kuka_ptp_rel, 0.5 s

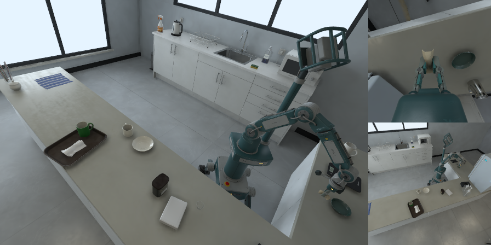R joints -41 29 96 1 54 -5, 419 345 169, 0 1 -100, -71 71 1, 10. Base. Camera 1031 -537 1052, -77 2 -64, -8 99 12

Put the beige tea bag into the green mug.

PTP_REL {A1 10.79, A2 -10.29, A3 8.93, A4 -0.42, A5 1.44, A6 4.38}
GRIP(9.9)
